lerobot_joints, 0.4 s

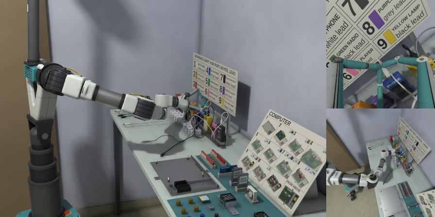R joints 73 39 -94 80 -16 -63 -89, 889 -300 146, 93 -34 -14, -23 -24 -94, 2, tips 0 -3 167, 10 4 167, -8 2 167. Torso joints 292. Base. Camera -583 -1795 796, 58 76 -31, 80 -60 1
{"j1.pos": 73.0, "j2.pos": 39.2, "j3.pos": -94.0, "j4.pos": 79.6, "j5.pos": -15.5, "j6.pos": -62.7, "j7.pos": -89.4, "grip.pos": 1, "thumb_x.pos": 0.0, "thumb_y.pos": -3.5, "thumb_z.pos": 166.5, "index_x.pos": 10.2, "index_y.pos": 4.4, "index_z.pos": 167.5, "middle_x.pos": -8.0, "middle_y.pos": 2.4, "middle_z.pos": 166.5, "t1.pos": 291.8, "forward.pos": 0.0, "left.pos": 0.0, "turn_left.pos": 0.0}

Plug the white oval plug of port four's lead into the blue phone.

{"j1.pos": 75.5, "j2.pos": 39.2, "j3.pos": -93.8, "j4.pos": 82.9, "j5.pos": -4.5, "j6.pos": -64.5, "j7.pos": -98.7, "grip.pos": 0, "thumb_x.pos": 0.0, "thumb_y.pos": -1.0, "thumb_z.pos": 164.8, "index_x.pos": 4.0, "index_y.pos": 2.3, "index_z.pos": 164.9, "middle_x.pos": -3.3, "middle_y.pos": 1.3, "middle_z.pos": 164.2, "t1.pos": 291.7, "forward.pos": 0.0, "left.pos": 0.1, "turn_left.pos": 0.0}
